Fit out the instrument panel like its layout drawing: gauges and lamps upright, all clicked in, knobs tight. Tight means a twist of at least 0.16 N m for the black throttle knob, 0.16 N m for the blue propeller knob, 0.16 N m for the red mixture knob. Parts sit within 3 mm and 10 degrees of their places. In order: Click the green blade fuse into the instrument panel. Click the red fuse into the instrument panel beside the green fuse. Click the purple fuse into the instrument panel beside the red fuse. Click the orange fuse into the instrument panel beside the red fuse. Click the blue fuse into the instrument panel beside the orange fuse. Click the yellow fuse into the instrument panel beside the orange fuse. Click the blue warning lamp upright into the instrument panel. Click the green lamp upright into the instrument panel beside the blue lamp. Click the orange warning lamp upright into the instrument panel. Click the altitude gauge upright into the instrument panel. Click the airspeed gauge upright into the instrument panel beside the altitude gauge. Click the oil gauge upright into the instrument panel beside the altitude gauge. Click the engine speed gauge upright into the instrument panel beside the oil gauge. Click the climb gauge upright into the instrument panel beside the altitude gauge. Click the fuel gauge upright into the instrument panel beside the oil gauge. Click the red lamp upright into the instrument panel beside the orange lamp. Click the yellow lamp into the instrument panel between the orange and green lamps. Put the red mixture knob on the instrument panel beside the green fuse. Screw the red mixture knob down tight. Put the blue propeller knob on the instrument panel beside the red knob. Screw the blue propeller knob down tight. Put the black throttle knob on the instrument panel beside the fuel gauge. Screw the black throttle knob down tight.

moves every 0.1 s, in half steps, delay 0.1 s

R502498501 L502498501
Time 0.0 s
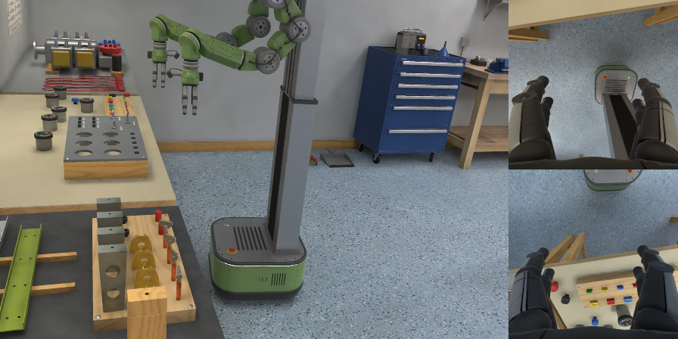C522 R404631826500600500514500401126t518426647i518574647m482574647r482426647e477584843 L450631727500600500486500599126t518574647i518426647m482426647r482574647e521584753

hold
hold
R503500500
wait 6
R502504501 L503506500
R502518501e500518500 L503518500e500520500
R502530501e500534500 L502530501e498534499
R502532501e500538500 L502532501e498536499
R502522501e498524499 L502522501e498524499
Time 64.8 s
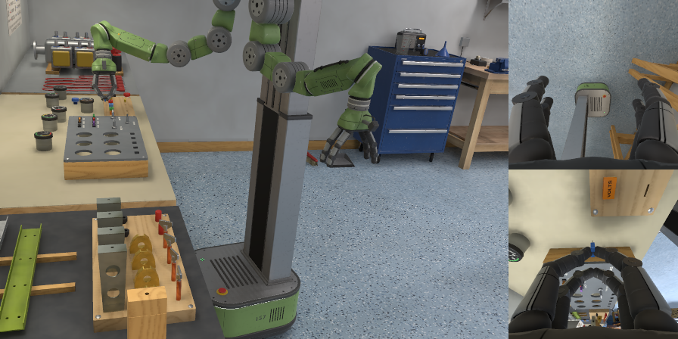C522 R364632734510594468596499529000t518493646i518507646m482504645r482496645e433587763 L580621586500600500408500461126t518574647i518426647m482426647r482574647e538578648

R488498397
R488498397
R488498397
R488498397
R488500397
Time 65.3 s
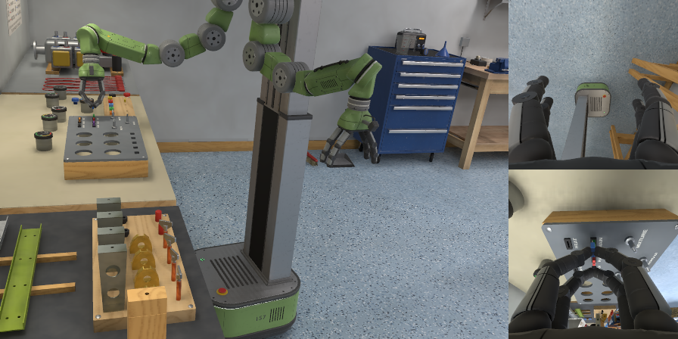C522 R361632705511594468596499529000t518493645i518507647m482504645r482496645e426584750 L580621586500600500408500461126t518574647i518426647m482426647r482574647e538578648

R487500399
R489502413
R491504431
R493506455
R496508475
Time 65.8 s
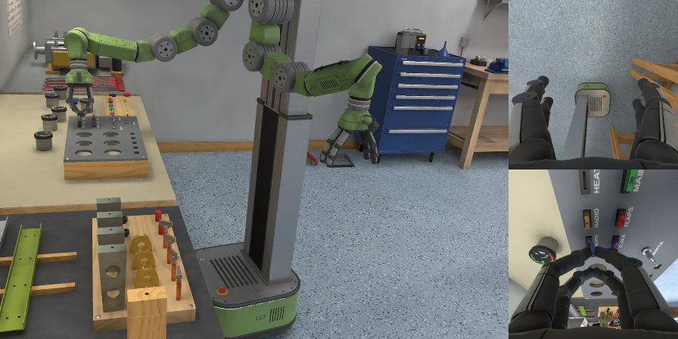C522 R358633683511594468596499529000t518493645i518507647m482504645r482496645e420577739 L580621586500600500408500461126t518574647i518426647m482426647r482574647e538578648

R499508492
R500508500t500530480i500454462m500460468r500541467
Rt500525485i500460471m500466476r500534475
R500502503499500502500t500519490i500467479m500474484r500527483
Rt500516492i500471483m500477487r500523486
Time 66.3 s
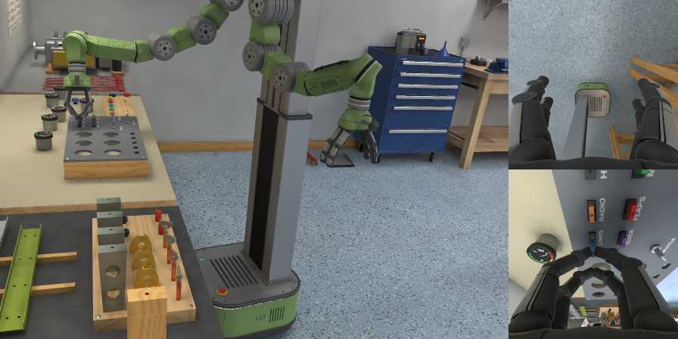C522 R358635681510594467596500529000t518492646i518507647m482505645r482495645e420577738 L580621586500600500408500461126t518574647i518426647m482426647r482574647e538578648

hold
hold
hold
R501498506
hold
R501498506
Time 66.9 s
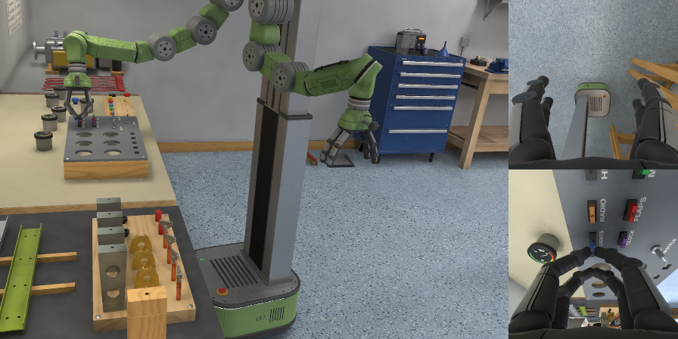C522 R357635682509594467596500529000t518491646i518507647m482505645r482495645e420578738 L580621586500600500408500461126t518574647i518426647m482426647r482574647e538578648

hold
hold
hold
R503506502
R503512502
R503514502
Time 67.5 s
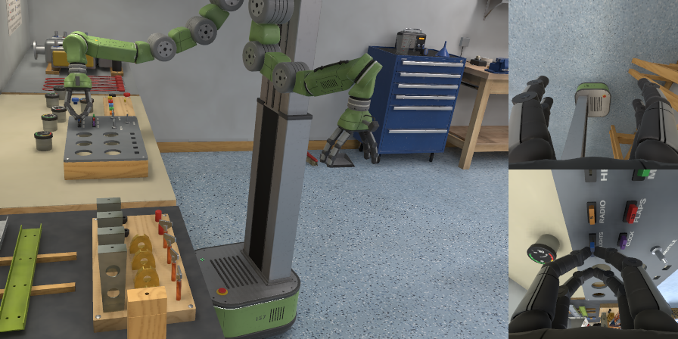C522 R358637682510594467596500529000t518491646i518507647m482505645r482495645e420578738 L580621586500600500408500461126t518574647i518426647m482426647r482574647e538578648

R502510501
R503508502
R502508504
R502514504t500520490i500469480m500474484r500527484
R502518504t500523487i500464475m500470479r500531479
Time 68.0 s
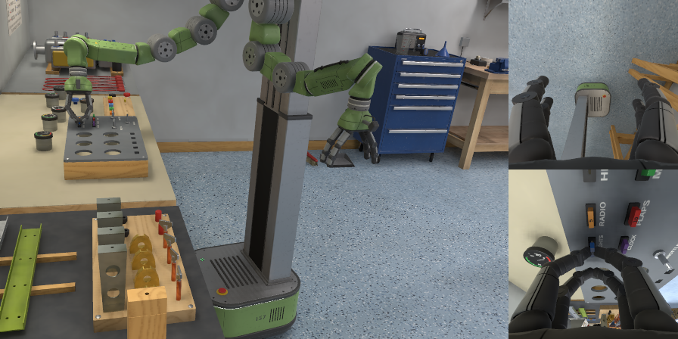C522 R358639682509594467596501529000t518492646i518507646m482505645r482495645e420578738 L580621586500600500408500461126t518574647i518426647m482426647r482574647e538578648

R502522504t500527484i500460470m500465475r500536474
R500524503t500530481i500456465m500462470r500539469
Rt500533478i500453460m500458465r500543464
R502516504t501535475i500450454m500456459r500545458
hold
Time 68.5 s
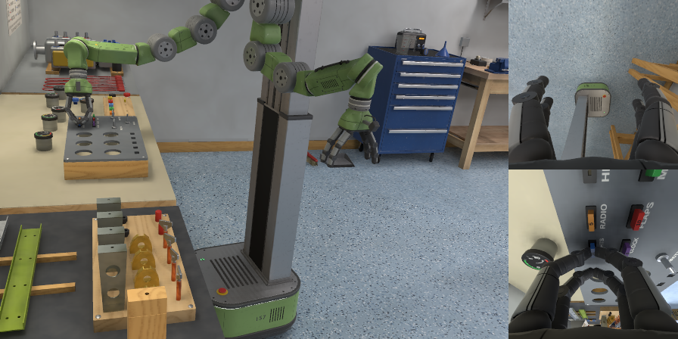C522 R358640682509594467596501529000t518493646i518507646m482504645r482496645e420578738 L580621587500600500408500461126t518574647i518426647m482426647r482574647e538578648

hold
R502508504t500519490i500469482m500474484r500527483
R502500504t499500500i500499500m500500501r500501500
R502498504t500499500i500501500m500501500r500499500
Rt500499500i500501500m500501500r500499500
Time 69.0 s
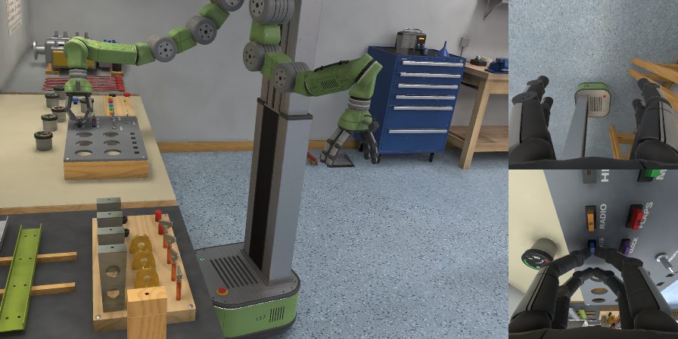C522 R358640682509594467596500529003t518490646i518509647m482507646r482493646e420579738 L580621586500600500408500461126t518574647i518426647m482426647r482574647e538578648

Rt500499499i500501499m500501499r500499499
Rt500498499i500502499m500501499r500499499
Rm500502499r500498499
Rt500499500i500502500r500499500
Rm500501500
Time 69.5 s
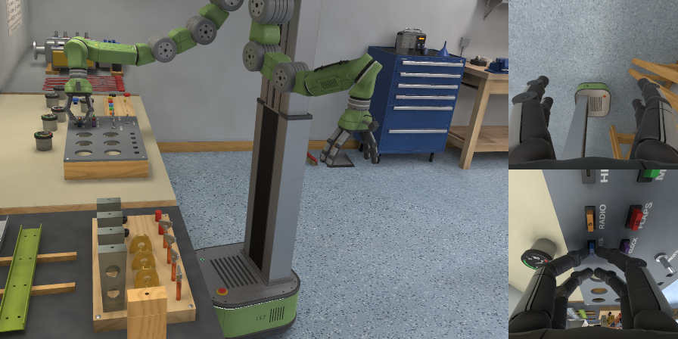C522 R358640682510594467596500529008t518488646i518511646m482509645r482491645e420579738 L580621586500600500408500461126t518574647i518426647m482426647r482574647e538578648

R500496503
R500490503i500502500m500502501r500498500
R500480503m500503501r500497500
R503474507t500497501i500504500m500506501r500494501
R503474530m500505501
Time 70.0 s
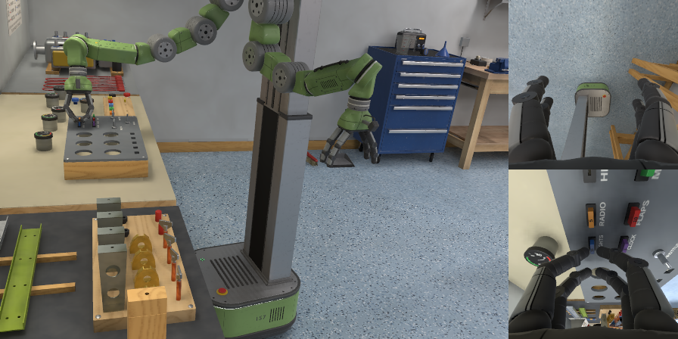C522 R358636683509594467596501529013t518486646i518514646m482513646r482487646e421579738 L580621586500600500408500461126t518574647i518426647m482426647r482574647e538578648

R506478556m500504501r500496501
R508486577
R509492590
R509496600
R510498606
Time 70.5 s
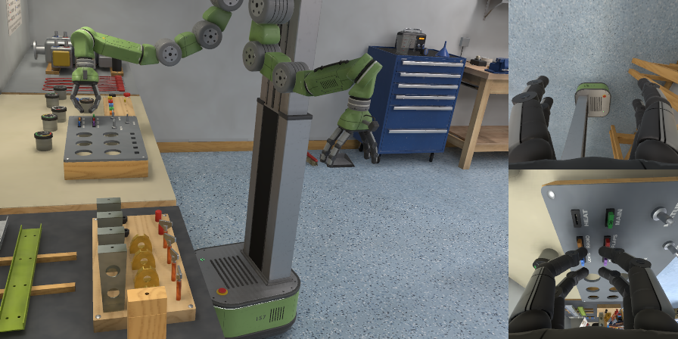C522 R360633705509594467596501528015t518485647i518516646m482516647r482484647e426585749 L580621587500600500408500461126t518574647i518426647m482426647r482574647e538578648

R508500607
R508500607501500498500
R508500607
R510500606
R510500609
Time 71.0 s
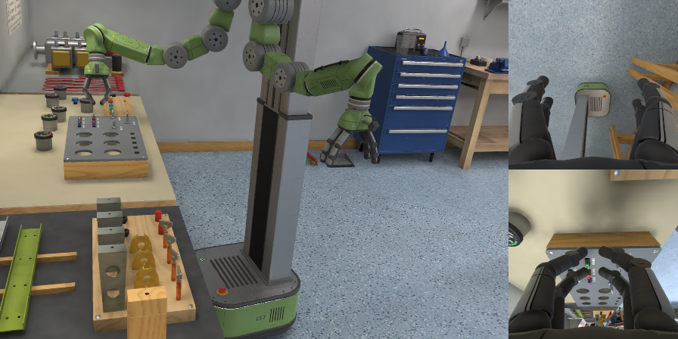C522 R362633734509594467596501528015t518485647i518516646m482516647r482484647e432588762 L580621586500600500408500461126t518574647i518426647m482426647r482574647e538578648

R510502609
R508502607
R508500607
R511500607
R510500606
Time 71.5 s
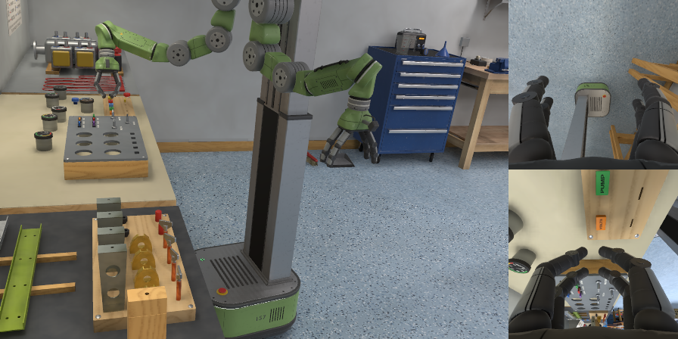C522 R365633760509594467596501528015t518485647i518516646m482516647r482484647e434587773 L580621587500600500408500461126t518574647i518426647m482426647r482574647e538578648

R510500606
R510500606
R510502606
R510502606
R511506604
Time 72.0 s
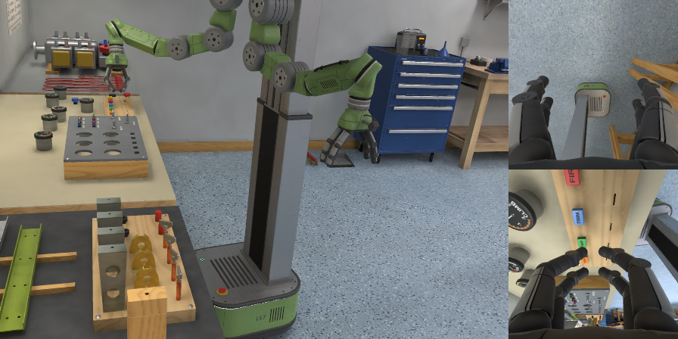C522 R367633791509594466596500528015t518485647i518516646m482516647r482484647e433582784 L580621587500600500408500461126t518574647i518426647m482426647r482574647e538578648

R509514600
R508522585
R507528565
R505528538
R503526517
